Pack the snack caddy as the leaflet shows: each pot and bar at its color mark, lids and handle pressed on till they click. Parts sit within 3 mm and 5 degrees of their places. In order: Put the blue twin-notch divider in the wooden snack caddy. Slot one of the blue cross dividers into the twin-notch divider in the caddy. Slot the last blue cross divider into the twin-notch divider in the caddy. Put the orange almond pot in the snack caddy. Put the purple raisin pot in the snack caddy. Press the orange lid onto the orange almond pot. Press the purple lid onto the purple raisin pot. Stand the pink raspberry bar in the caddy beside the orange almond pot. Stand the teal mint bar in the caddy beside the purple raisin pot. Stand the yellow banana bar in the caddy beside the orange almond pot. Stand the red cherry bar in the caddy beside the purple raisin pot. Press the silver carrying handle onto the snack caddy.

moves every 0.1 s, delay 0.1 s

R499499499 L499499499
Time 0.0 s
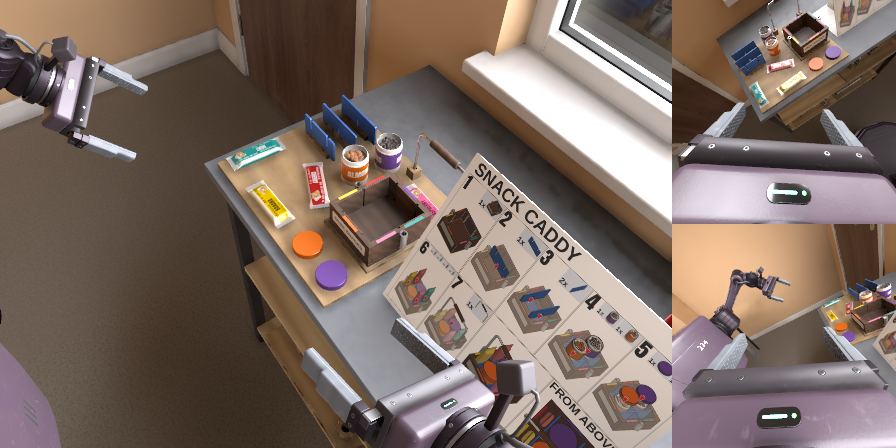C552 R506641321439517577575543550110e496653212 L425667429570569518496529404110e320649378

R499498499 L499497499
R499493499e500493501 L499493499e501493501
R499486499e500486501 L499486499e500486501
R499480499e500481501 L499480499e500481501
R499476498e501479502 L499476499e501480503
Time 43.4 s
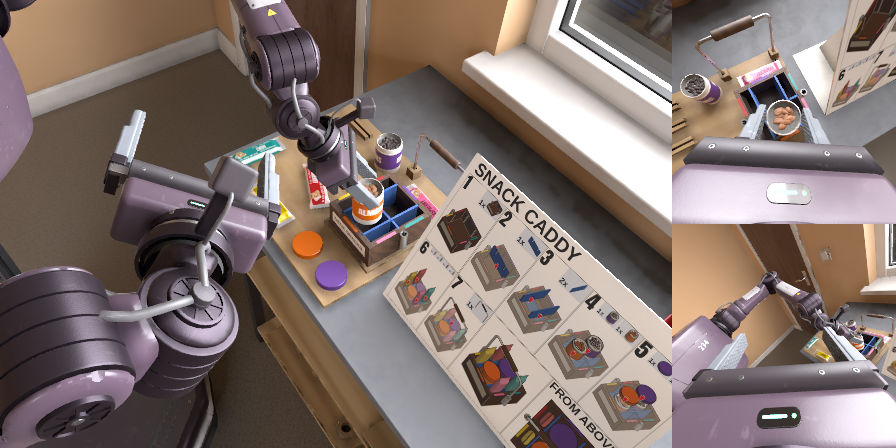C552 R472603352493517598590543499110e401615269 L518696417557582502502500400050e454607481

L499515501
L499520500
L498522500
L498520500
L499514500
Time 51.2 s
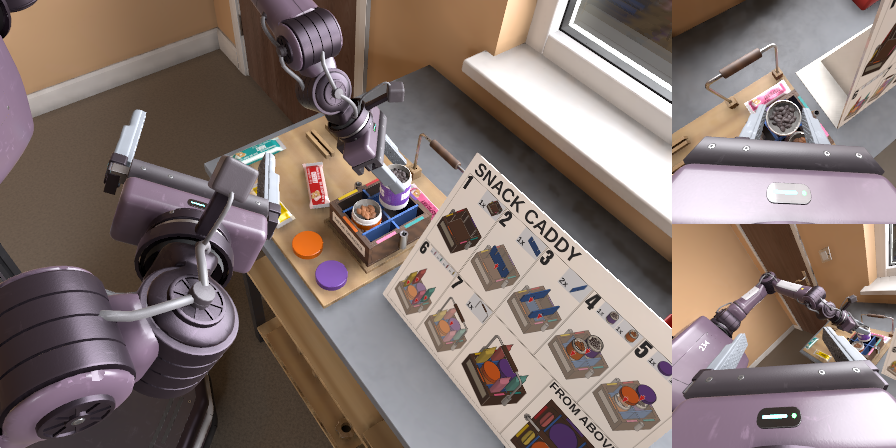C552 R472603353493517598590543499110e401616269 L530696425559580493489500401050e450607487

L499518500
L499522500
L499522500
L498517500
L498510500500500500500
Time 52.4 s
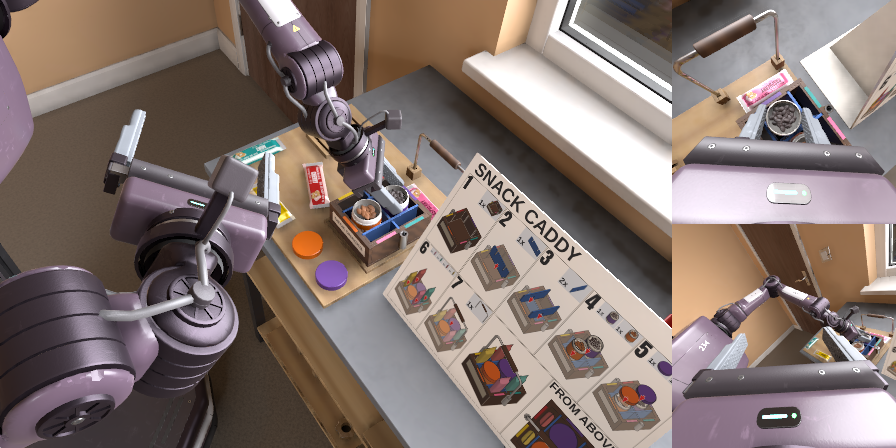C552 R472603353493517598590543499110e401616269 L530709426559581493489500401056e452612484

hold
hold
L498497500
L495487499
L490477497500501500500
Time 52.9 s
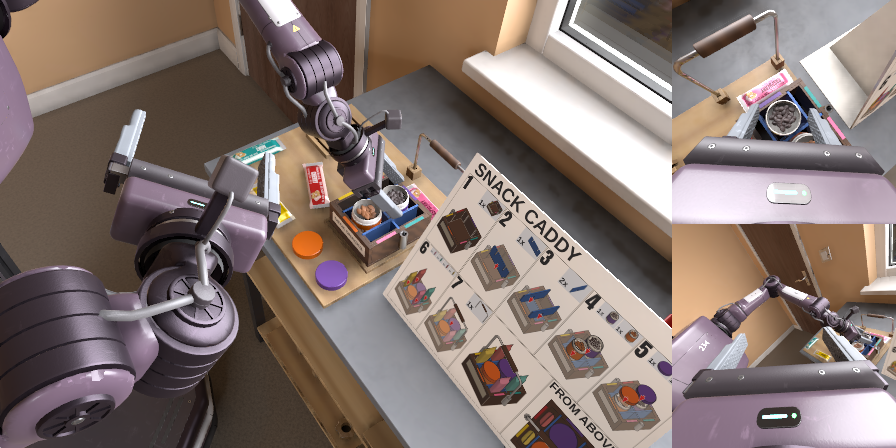C552 R472603353493517598590543499110e401616269 L530708426559581494489500401070e451611485

L477479493500503501500e495489508
L464486489501504501500
L457494486501505501500
L455501485500506501500
L454508485500506502500
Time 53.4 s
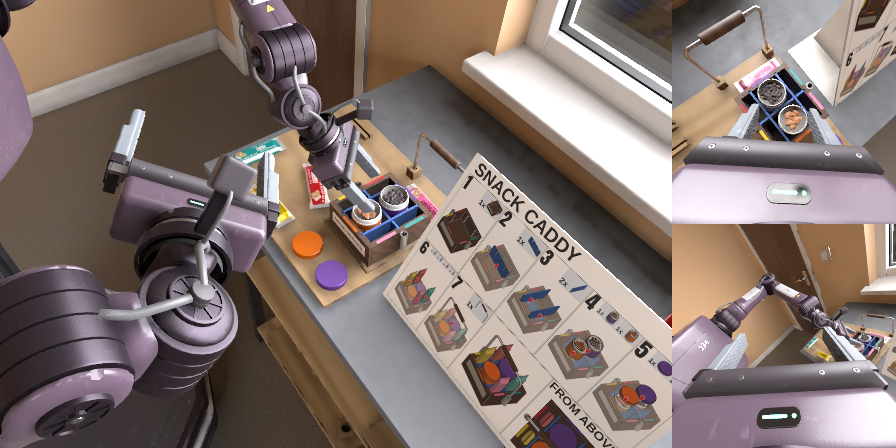C552 R472603353493517598590543499110e401615269 L513700420557581490482500402070e447608491

L455513485500505502500
L459521487500505501500e502507496
L465526489500504501500
L475525492500503501500
L484521495500502500500
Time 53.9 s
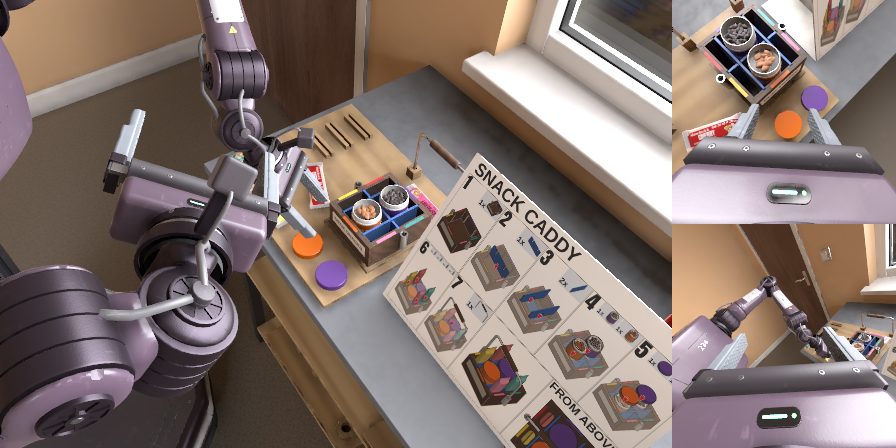C552 R472603353493517598590543499110e401615269 L491712412554583485473500404070e447613490

L492511498500501500500
L497503500
hold
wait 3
L500499501
hold
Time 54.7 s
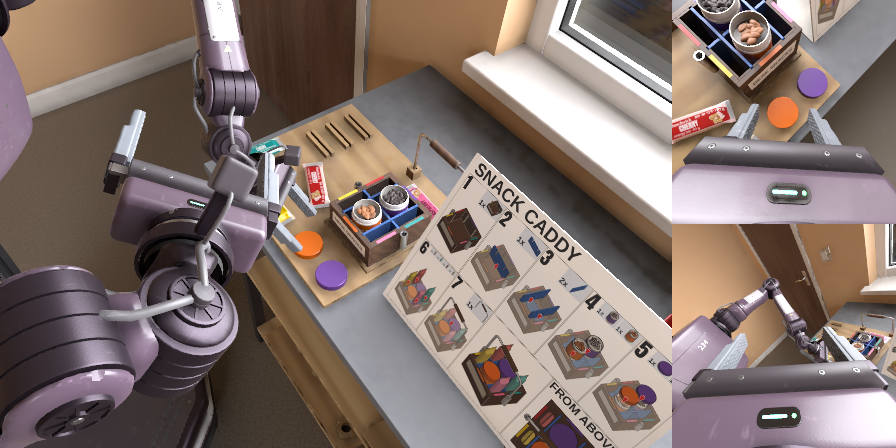C552 R472603353493517598590543499110e401615269 L489715412553583484472500404070e448614489

hold
hold
L504507499
L508515497
L505517498
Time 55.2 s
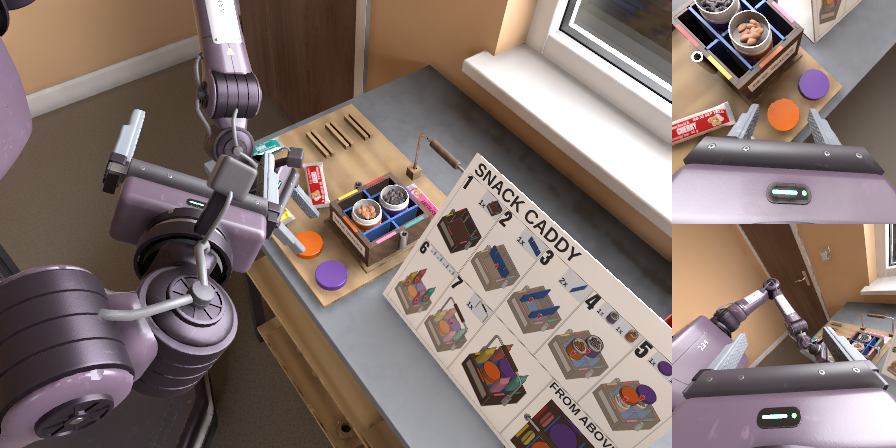C552 R472603353493517598590543499110e401615269 L491719412553583484472500404070e449616487

L501515499
L499511500e500511497
L499507501e498510500
L499504501
hold
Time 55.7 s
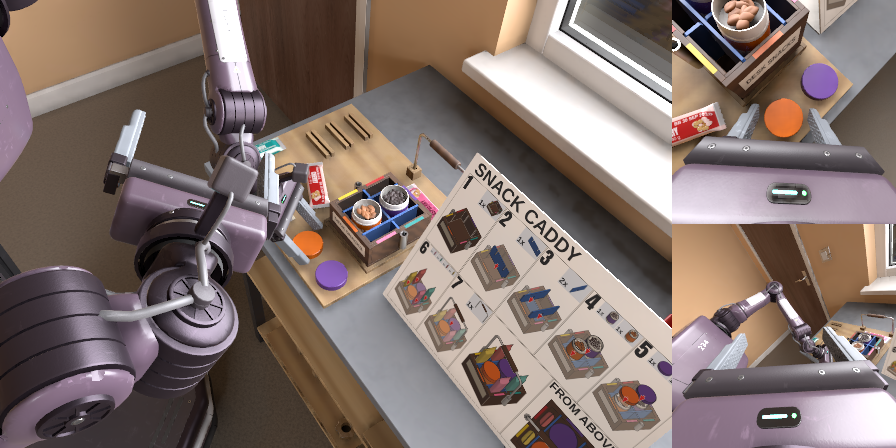C552 R472603353493517598590543499110e401615269 L492725411553583484472500404070e449620486

hold
hold
L499499500500500500460
L499499501500500500460
L499499501500500499460
hold
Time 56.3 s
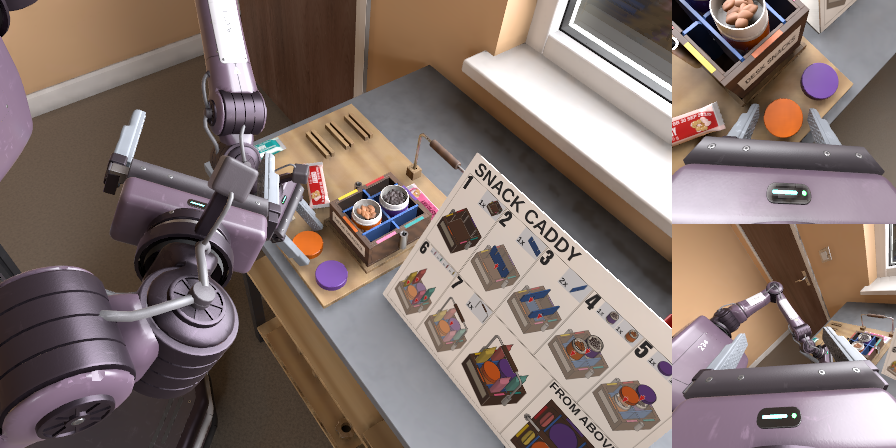C552 R472603353493517598590543499110e401615269 L492724411554583484472500404070e449620486

hold
L499499500500500500460
L499499500500500500490
L500499500500500500490
L500498500500500500490
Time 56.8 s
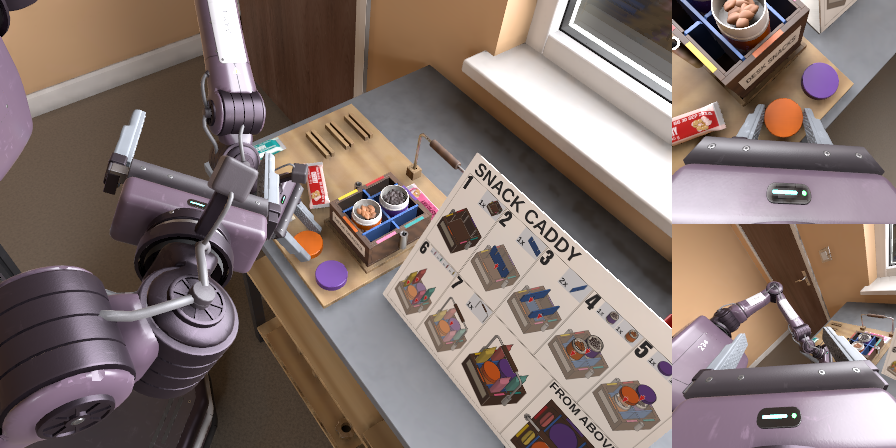C552 R472603353493517598590543499110e401615269 L492724412554583485472500404055e449620486

L499494500
L499489500
L502480501
L506472502
L512464503500499500500
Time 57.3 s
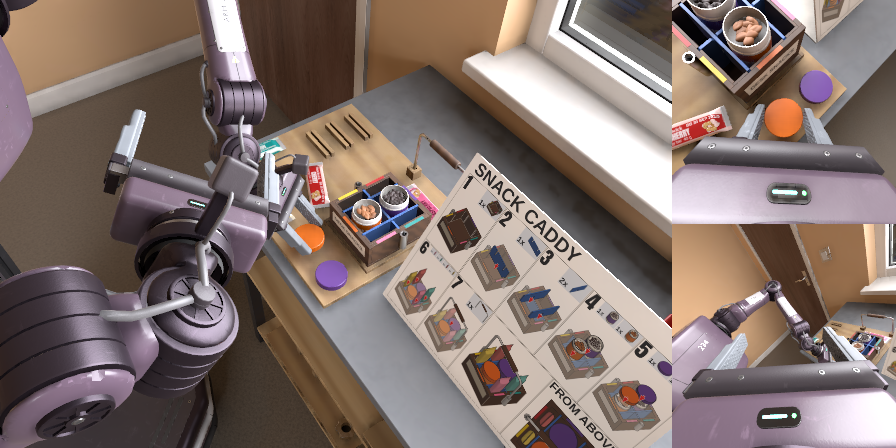C552 R472603353493517598590543499110e401615269 L493716412554583484472500404055e448616489

L517461504500498500500
L524464506500497500500
L530471507500496500500
L536485508500496500500
L537499508501496500500e511498486
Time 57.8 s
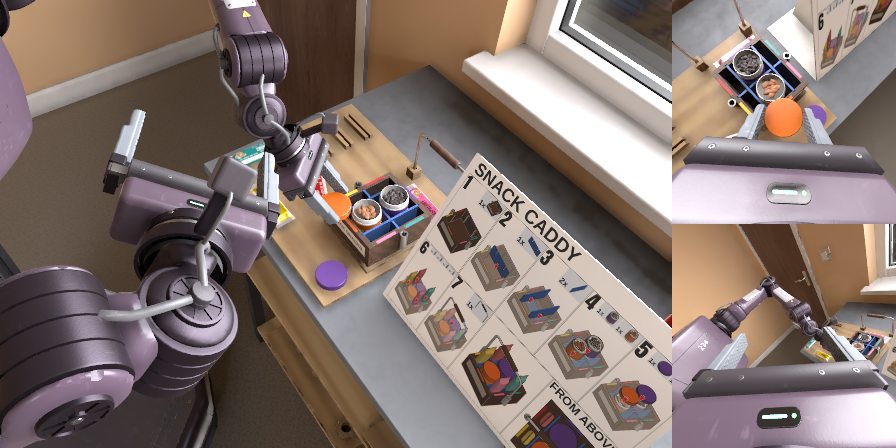C552 R472603353493517598590543499110e401615269 L508700415555583487477500403055e447611490

L529506507500496500500e510500487
L520507505
L509504502500499499500
L501501501
hold
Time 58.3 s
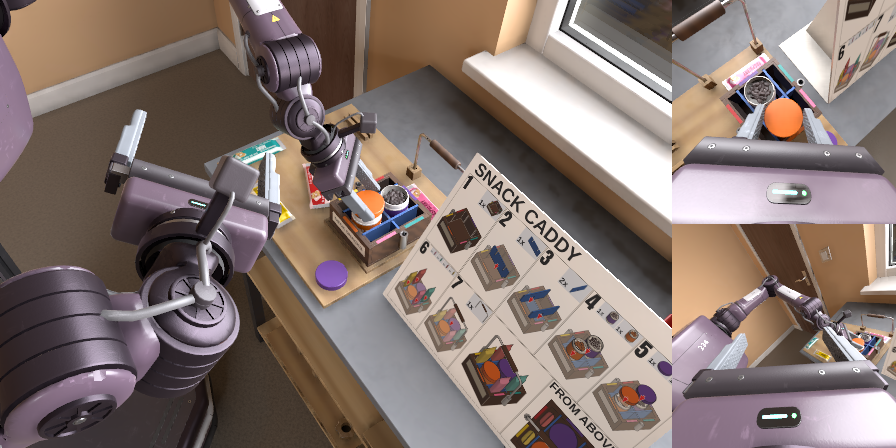C552 R472603353493517598590543499110e401615269 L518703417555583490481500402055e450611487

hold
L498501500
L498503500
L498505500
L499508500
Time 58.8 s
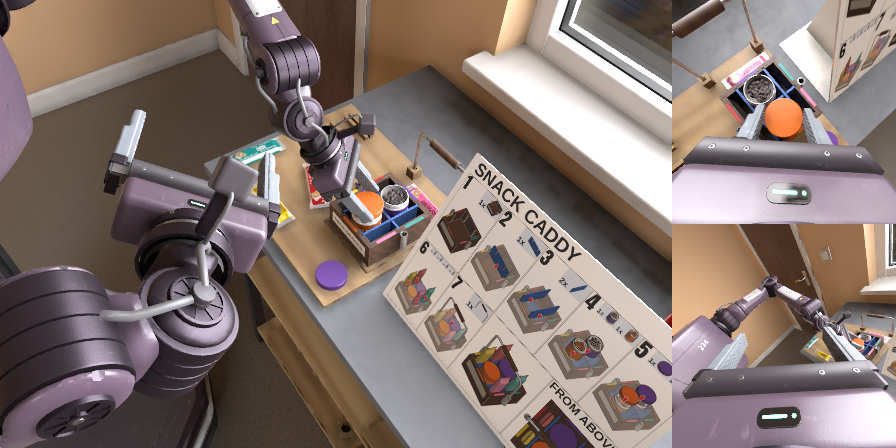C552 R472603353493517598590543499110e401615269 L518704417555583490481500402055e450612486

L499509500
L499509500
L499508500
L498510501500500501500
L498510501
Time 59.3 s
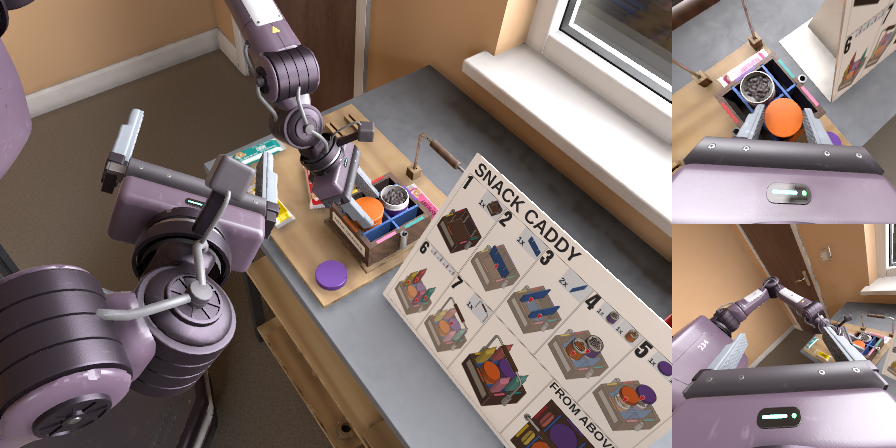C552 R471603353493517598590543499110e401615269 L518707417556582490482500402055e451613486

L498509501
L498504501
L498500501
L498499501
hold
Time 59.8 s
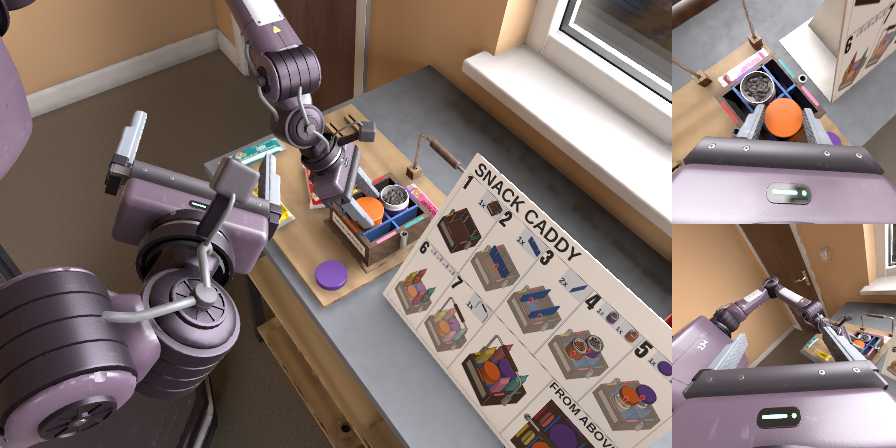C552 R472603353493517598590543499110e401615269 L518707417555583490482500402055e451613486

hold
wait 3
L499499500500500500515
hold
hold
hold
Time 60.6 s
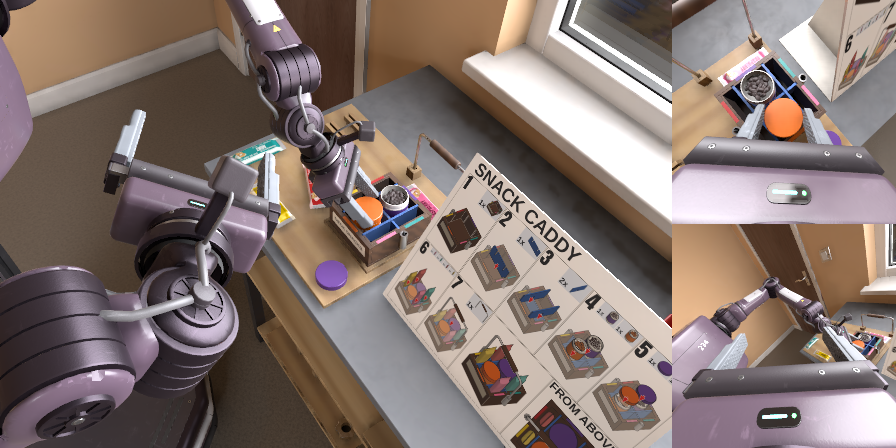C552 R472603353493517598590543499110e401615269 L518707417555583489481500402057e450613486

hold
hold
L499492499
L497480497500501500500
L491476490500503500500
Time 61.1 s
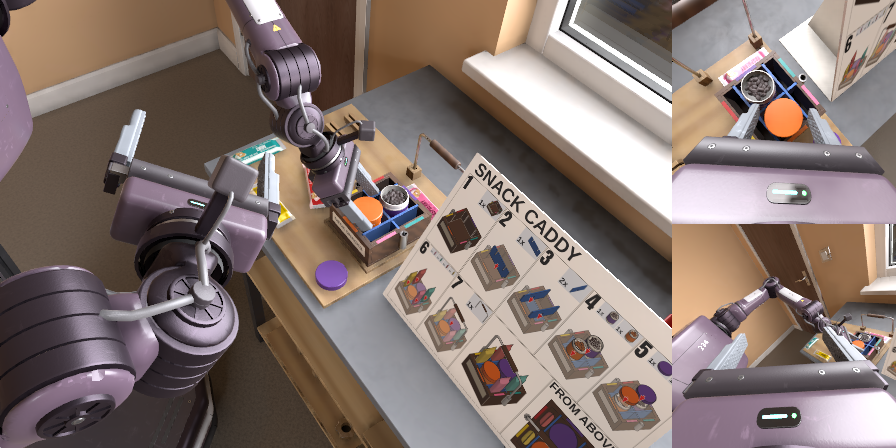C552 R472603353493517598590543499110e401615269 L518705417555583489481500402070e450612487

L481482479500506499500
L475492471500508499500e507497492
L473501468500508499500e510500487
L475514470500508499500e510506484
L477530474500508499500
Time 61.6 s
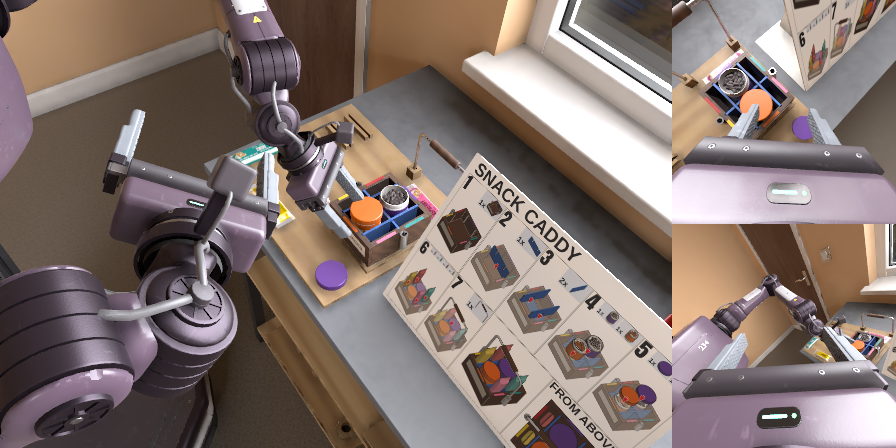C552 R472603353493517598590543499110e401615269 L506700403554582482469500405070e453611483

L482536481499506499500
L489532489499503500500
L494521495
L497508498
hold
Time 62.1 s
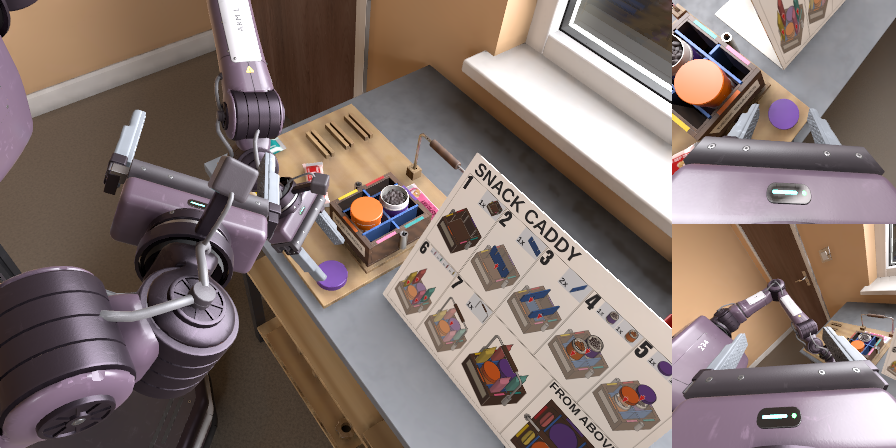C552 R472603353493517598590543499110e401615269 L500715396553582478462500407070e455618477

hold
hold
L504506499500501499500
L508514497
L505517498500500500500
